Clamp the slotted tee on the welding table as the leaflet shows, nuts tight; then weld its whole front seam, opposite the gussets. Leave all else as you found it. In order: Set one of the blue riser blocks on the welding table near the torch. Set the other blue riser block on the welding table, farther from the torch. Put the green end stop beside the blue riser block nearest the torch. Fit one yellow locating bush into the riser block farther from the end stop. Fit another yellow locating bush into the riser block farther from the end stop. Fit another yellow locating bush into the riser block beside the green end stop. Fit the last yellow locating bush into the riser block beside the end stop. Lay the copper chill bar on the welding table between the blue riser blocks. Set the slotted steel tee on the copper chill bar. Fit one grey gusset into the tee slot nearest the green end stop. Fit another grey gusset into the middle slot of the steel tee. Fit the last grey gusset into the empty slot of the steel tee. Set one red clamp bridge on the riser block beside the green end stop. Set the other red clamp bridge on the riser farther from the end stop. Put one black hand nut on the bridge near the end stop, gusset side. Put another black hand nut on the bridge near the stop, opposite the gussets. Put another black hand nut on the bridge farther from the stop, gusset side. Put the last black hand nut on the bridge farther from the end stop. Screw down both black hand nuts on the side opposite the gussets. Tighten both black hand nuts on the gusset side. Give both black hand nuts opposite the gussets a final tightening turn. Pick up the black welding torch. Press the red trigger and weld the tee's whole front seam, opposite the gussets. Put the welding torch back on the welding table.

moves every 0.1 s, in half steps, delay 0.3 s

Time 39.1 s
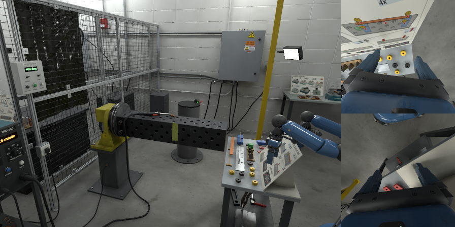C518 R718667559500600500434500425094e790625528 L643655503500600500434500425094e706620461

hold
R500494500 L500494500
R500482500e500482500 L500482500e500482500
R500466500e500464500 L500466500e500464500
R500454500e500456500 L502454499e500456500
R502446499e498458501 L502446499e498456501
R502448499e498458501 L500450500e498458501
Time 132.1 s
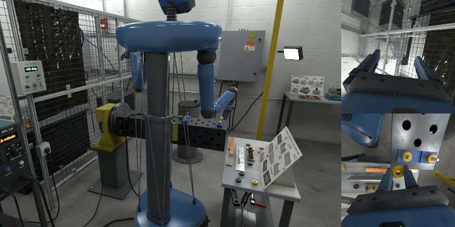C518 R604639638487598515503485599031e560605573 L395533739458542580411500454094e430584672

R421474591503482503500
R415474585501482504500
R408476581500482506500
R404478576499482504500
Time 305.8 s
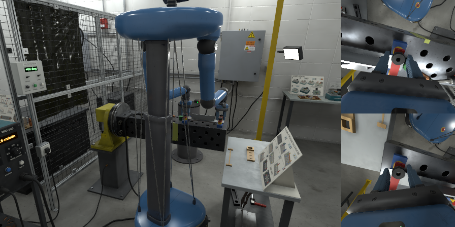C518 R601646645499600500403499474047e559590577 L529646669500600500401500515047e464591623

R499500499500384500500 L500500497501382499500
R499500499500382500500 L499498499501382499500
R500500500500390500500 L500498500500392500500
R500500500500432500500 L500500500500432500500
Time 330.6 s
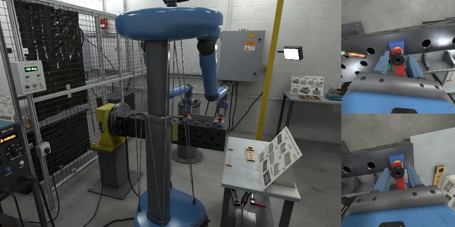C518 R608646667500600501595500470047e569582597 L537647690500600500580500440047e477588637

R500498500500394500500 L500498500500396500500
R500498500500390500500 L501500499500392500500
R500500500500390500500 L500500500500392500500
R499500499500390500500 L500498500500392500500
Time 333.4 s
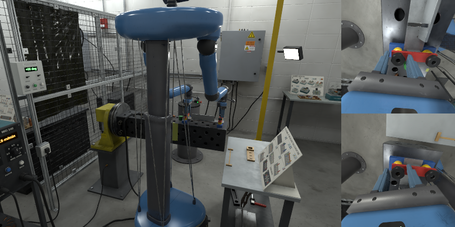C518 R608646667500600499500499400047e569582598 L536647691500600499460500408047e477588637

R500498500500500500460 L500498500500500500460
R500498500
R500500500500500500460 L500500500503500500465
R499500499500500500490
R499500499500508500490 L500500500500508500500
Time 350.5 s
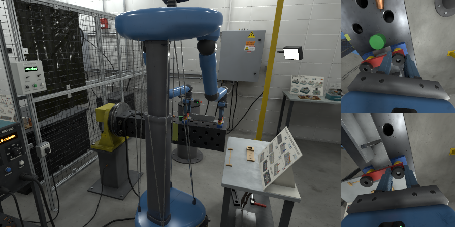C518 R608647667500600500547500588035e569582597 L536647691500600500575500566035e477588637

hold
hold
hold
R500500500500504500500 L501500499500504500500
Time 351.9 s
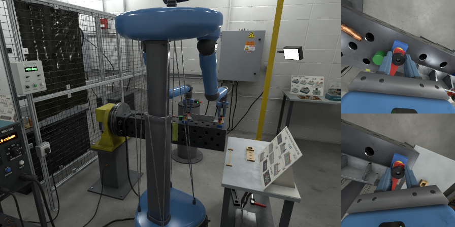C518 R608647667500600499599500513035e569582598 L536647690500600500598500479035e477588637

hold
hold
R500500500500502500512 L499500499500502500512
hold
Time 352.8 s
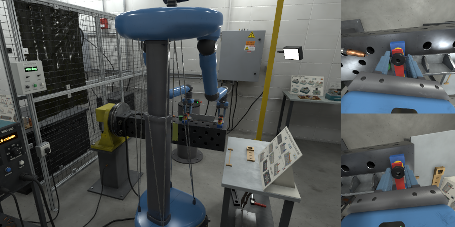C518 R608647667500600500596500473042e569582597 L536648690500600500583500444047e477588637

R500480500500456500500 L500480500500458500500
R499464499500418500500 L499466499500418500500
R497466494500400500500 L497468494500400500500
R496480487500396500500 L496478487500396500500
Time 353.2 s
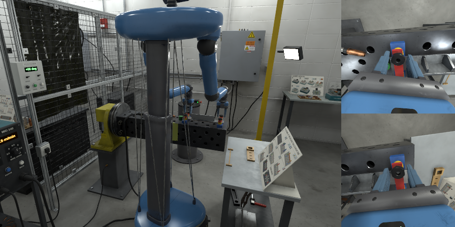C518 R608646667500600500598500480047e569582597 L536647691500600500586500449047e477588637

R493490476500396500500 L493490476500396500500
R489496466500396500500 L491496467500396500500
R487500457500396500500 L487498457500396500500
R484500452500398500500 L484498449500396500500
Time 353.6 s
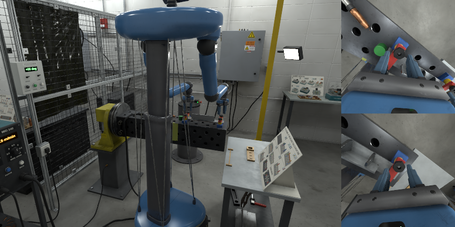C518 R607640665500600500585499552047e568583596 L536641689500600500598500522047e476588636

R484500449500396500500 L482500447499396501500
R484500449499396499500 L482500450500396500500
R485500456499398499500 L487500455500396500500
R486502463499398501500 L488500462499398499500
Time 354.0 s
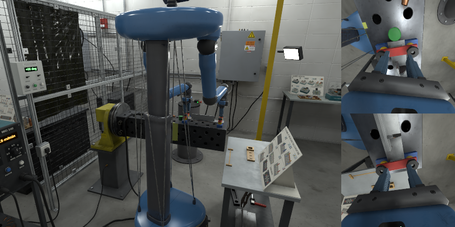C518 R604640657500600501533499594047e564587588 L533640680500600501561499579047e471590630

R492508474499396501500 L492506474499396499500
R496516484500396500500 L496516484497396500500
R499528493500396500500 L499528493497396500500
R501536499499404499500 L499536499500404500500
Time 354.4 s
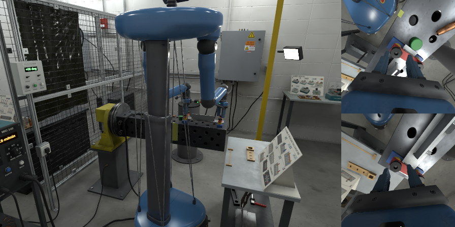C518 R601641647500600501448499585047e560589579 L530640670500600501477499597047e465591624

R500524500499440499500 L500524500500440500500
R499508501500478500500 L500508500
hold
L500500500500500500500
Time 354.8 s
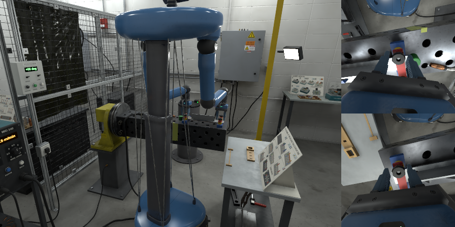C518 R601647645500600500404500529047e559590577 L529647668500600500418500558047e464591623

hold
hold
R499498499500500500460 L499498499500500500460
R499498499500508500460 L497498500500508500460
R499500499500544500460 L497500500500544500460
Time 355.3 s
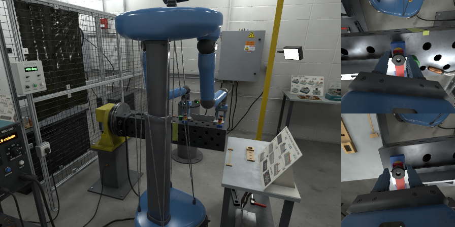C518 R601647645500600500403500525047e559590577 L529647668500600500416500554047e464591623

R499500499500582500500 L499500499500582500500
R500500500500598500460 L500500500500600500460
R500500500500604500500 L501500499500604500500
R500500500500604500500 L501500499500604500500
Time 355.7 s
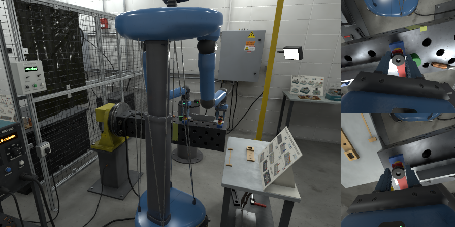C518 R600647645500600500412499547036e559590577 L529647668500600500431500572036e463591623

R501500499500600500500 L501500499500600500500
R501500499500576500500 L501500499500576500500
R501500499500550500500 L501500499500550500500
R501500499500538500500 L500500497500538500500
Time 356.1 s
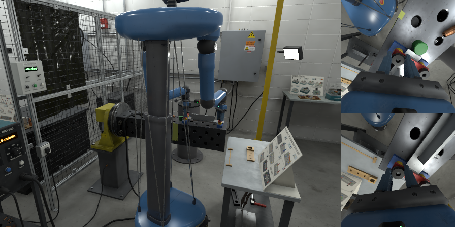C518 R600647645500600500469500595034e559590577 L529647669500600500501500600035e463591623

R501500499500536500500 L500500497500534500500
R501500499500536500500 L500500497500534500500
R501500499501536499500 L500500497500536500500
R501500499500486500500 L501500499500486500500
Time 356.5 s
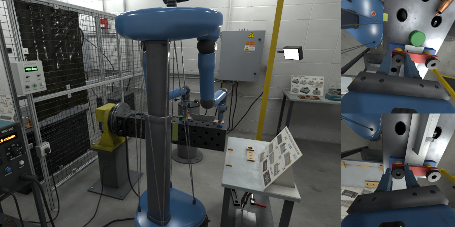C518 R600647645500600500506500600034e559590577 L529647669500600500538500593035e464591623

hold
hold
hold
hold
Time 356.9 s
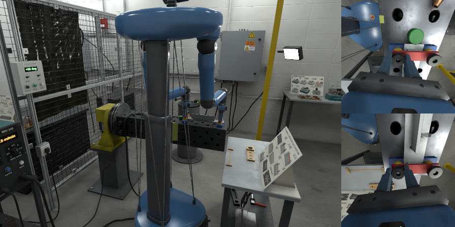C518 R600647645500600500512500599034e558590577 L529647669500600500542500591034e464591623

R501500499500538500500 L501500499500540500500
R501500499500578500500 L501500499500582500500
R501500499500594500500 L501500499500598500500
R500500497500596500500 L501500499500600500500
R500500497500596500500 L499498499500600500500
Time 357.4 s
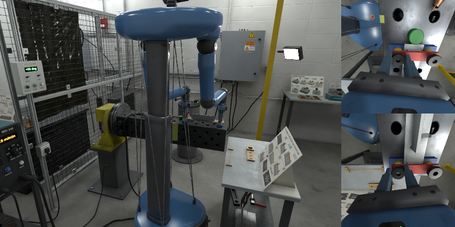C518 R600647645500600500521500598034e559590577 L529647669500600500552500586034e464591623

R499500499500596500500 L499498499500602500500
R499500499500598500500 L500498500500602500500
R499498499500598500500 L500498500500602500500
R499498499500598500500 L500498500500602500500
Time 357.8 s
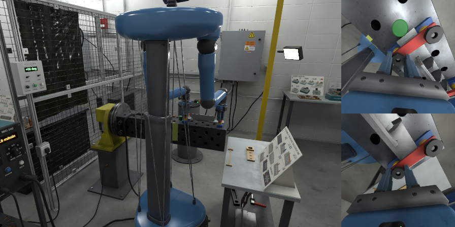C518 R600647645500600500579500561034e559590577 L529647669500600500596500529034e463591623

R499500499500592500500 L500498500500596500500
R500500500500558500500 L499500499500560500500
L500500497500522500500
L499500499500506500500
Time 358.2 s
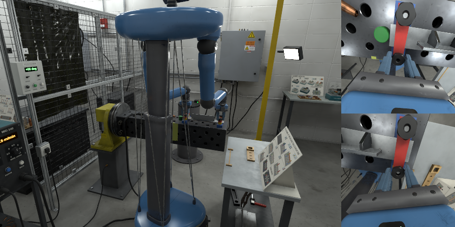C518 R600647645500600500600500494036e559590577 L529647669500600500590500456035e463591623

hold
hold
hold
hold
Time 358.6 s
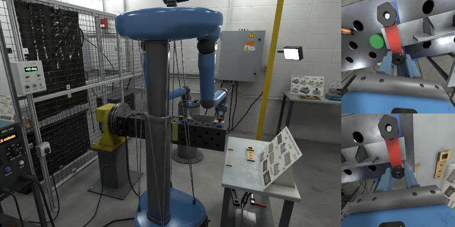C518 R600647645500600500595500470035e559590577 L529647669500600500575500434035e463591623

R500500500500502500517 L500500500500502500517
hold
hold
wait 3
R499482499500500500504 L500482500500500500516
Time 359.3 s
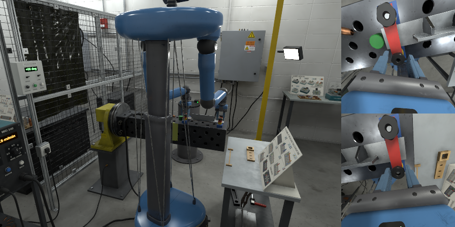C518 R600647645500600500595500469046e559590577 L529647669500600500575500434052e463591623

R500454500 L500450500
R497438520499490499500 L501426518501486496500
R492438555496472496500 L505416548504464493500
R485446585493458493500 L503416575506446489500
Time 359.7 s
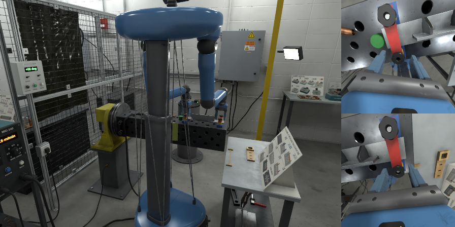C518 R600644645500600500595500469056e559590577 L529644669500600500575500434068e463591623

R479452596492454491500 L499422590507436485500
R470454599492452491500 L490426599509432483500
R463454594492452491500 L480428597509430483500
R455452588494454491500 L470430593509428483500
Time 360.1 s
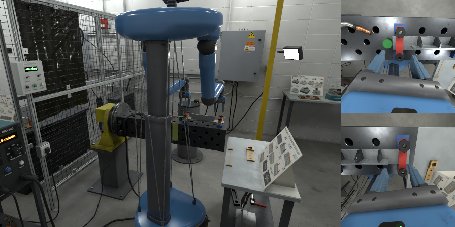C518 R598632658505600497600495492056e561587587 L530626680507600505591496459068e467591627

R449450583494454491500 L463430591509428480500
R444448580493456493500 L458430588509430480500
R439448578493458493500 L451430587507432479500
R437448575493458493500 L444432585507432479500
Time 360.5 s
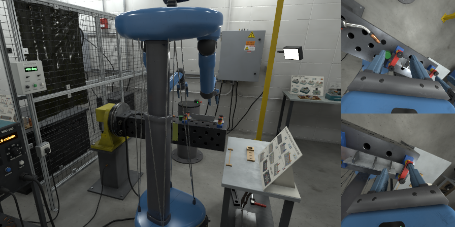C518 R591623677512599494597490524056e562580605 L526612699513598515599486505068e471589635

R431448570493458493500 L438432583509432478500
R427446563493460493500 L434432575509434478500
R424446557494460491500 L425432570510434476500
R420446553494460491500 L420432564510434473500
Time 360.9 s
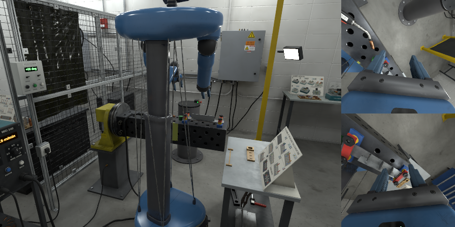C518 R576610696521598494580487558056e556570620 L513595721518593531575467557068e472587644

R419448545492462491500 L418432560510436473500
R423456538493464493500 L414432555510438473500
R433472532494470494500 L409434550512438472500
R453486521496480496500 L406434544512438472500
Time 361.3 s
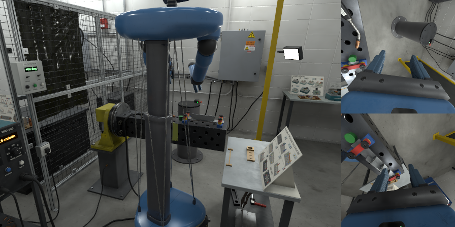C518 R559598708529596496558486580056e547560631 L497580736516587546531451582068e470584653

R479494507499490499500 L403434538513440473500
R497498500 L402434531515442472500
L401432524516442471500
L398432518517442469500
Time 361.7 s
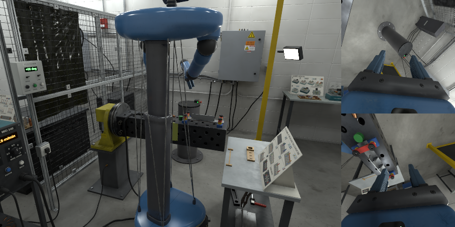C518 R546593714534594498540488591056e538551637 L476566747509580559480443580068e465581661

L394434514519444468500
L394436508520446469500
L394436500520446469500
L394434494523448469500
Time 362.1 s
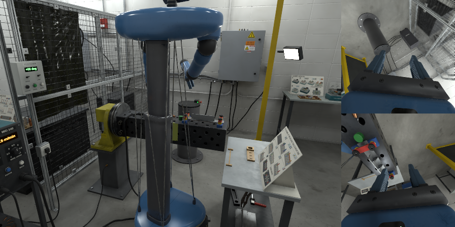C518 R546593714533594498540487591056e538551637 L454551752498571570436445554068e457577668

L394436488526450469500
L394436480526450469500
L396436473527450468500
L400440469529454469500
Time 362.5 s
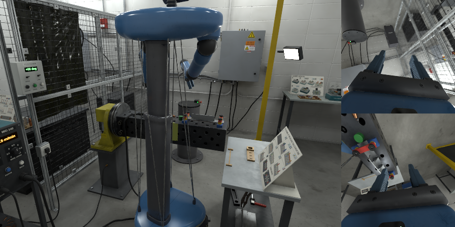C518 R546593714533594498540487591056e538551637 L430537752484561578410459514068e448574673

L404446465529456472500
L417456466526462475500
L434470469523470481500
L459484478514480489500
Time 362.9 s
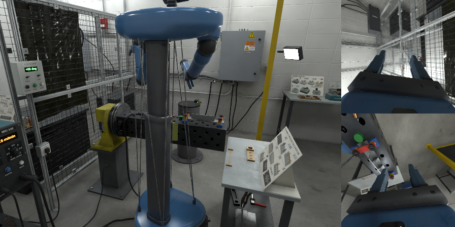C518 R546593714533594498540487591056e538551637 L410525747471551581405480478068e437570674

L485494490
L499498499503498500500
hold
hold
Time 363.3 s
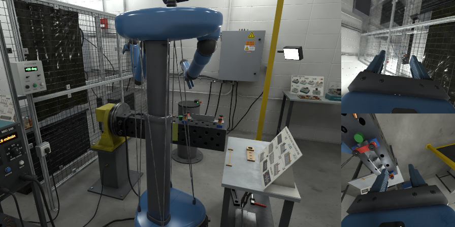C518 R546593714533594498540487591056e538551637 L395518741459543580411500455068e430569672

B499501504
B496505514
B492510527
B487514541
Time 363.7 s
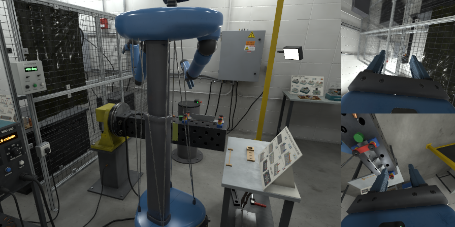C518 R546593714533594498540487591056e538551637 L395518741458542581411500454068e431569672

B483518553
B480521562
B478523568
L497498495 B477524571
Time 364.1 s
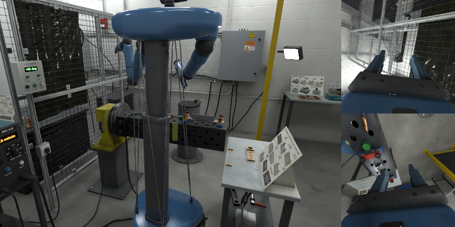C518 R532593717533594501533488594056e528551640 L379517732452542577415500447068e418569666

B477524571
R505498497 B479522568
B481519561
B484516551
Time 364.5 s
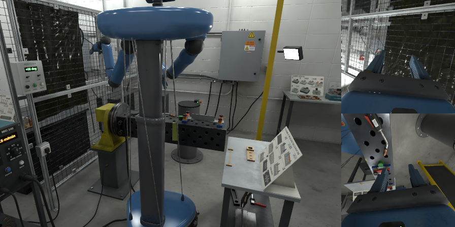C518 R487593719533594508513487598056e501551642 L334518702438542566428500431068e388569646

B488513540
B492509526
B497504511
hold
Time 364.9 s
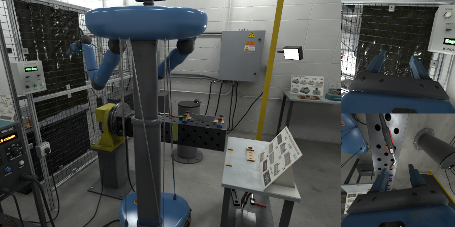C518 R445593711531594514493487599056e476551639 L299518664426542552443500418068e364569622

L510496506498500501500
hold
hold
hold
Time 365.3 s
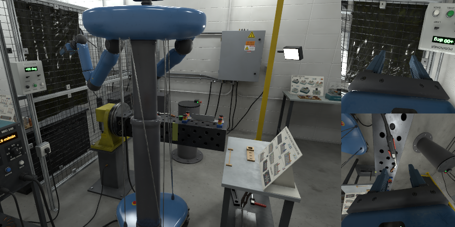C518 R439593709530594515490487599056e470551638 L294518657424542550445500416068e359569615

hold
hold
hold
hold
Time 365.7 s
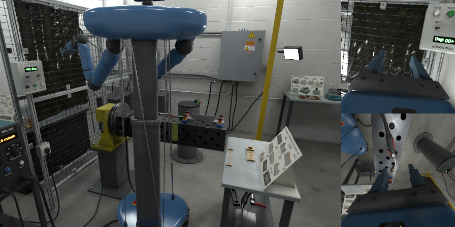C518 R439593709530594515490487599056e470551638 L295518658424542549445500416068e359569616

hold
R500504500 L500504500
R499514498e500516500 L499516498e500516500
R499528498e500532500 L499528496e498530501
